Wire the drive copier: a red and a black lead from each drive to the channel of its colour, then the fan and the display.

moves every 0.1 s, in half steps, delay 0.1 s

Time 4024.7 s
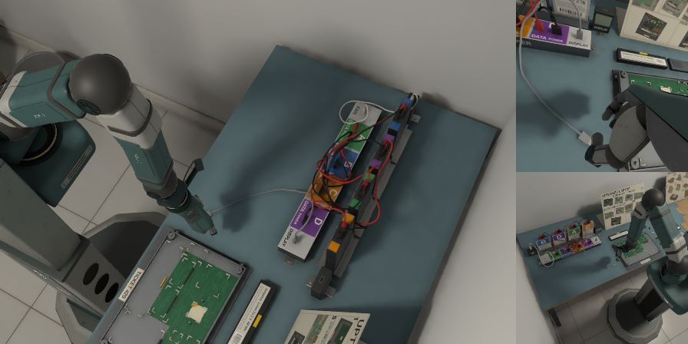C563 R440838390492588546550544425014t517526607i517568608m506544574e419692389

R491460484497468520500
R491458484499470516500
R493472490500480510500
hold
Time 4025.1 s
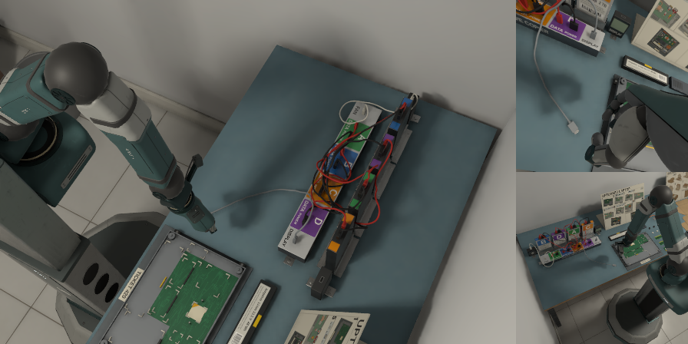C563 R438830388473587542559549436014t517526607i517568608m506544574e413685389

hold
hold
B501500500
R500500500500500500500 B508500499
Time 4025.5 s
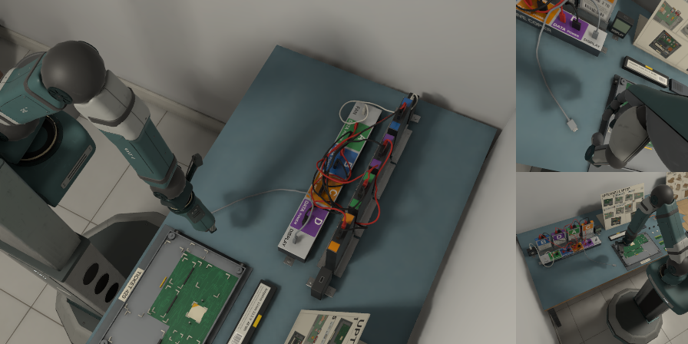C563 R438830388472587542559550436014t517526607i517568608m506544574e413685389

B522500496
B538500493
B550500490
B556499489
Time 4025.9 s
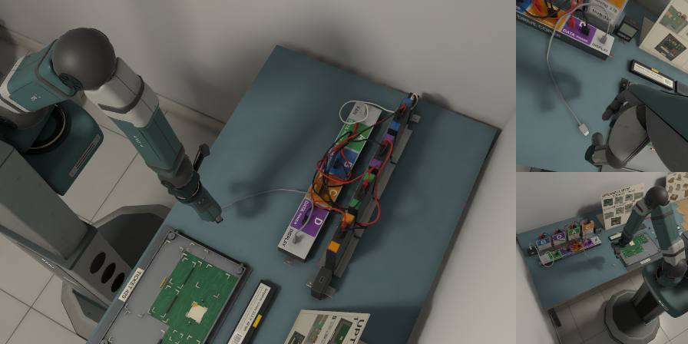C563 R444830399473587542558550436014t517526607i517568608m506544574e419685400

B557499488
B553499491
B543500493
B529500495
